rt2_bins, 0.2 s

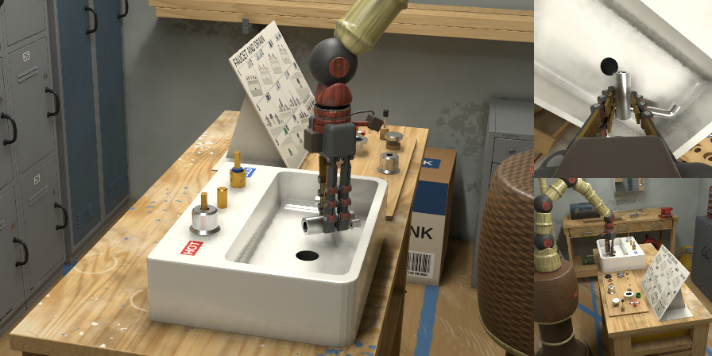R 328 416 953, -5 3 -100, 86 -50 -5, 31. Base. Camera -469 1630 1606, 57 -73 -37, -79 -62 2

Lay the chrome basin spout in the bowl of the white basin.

0 128 128 127 128 128 128 255 128 128 128
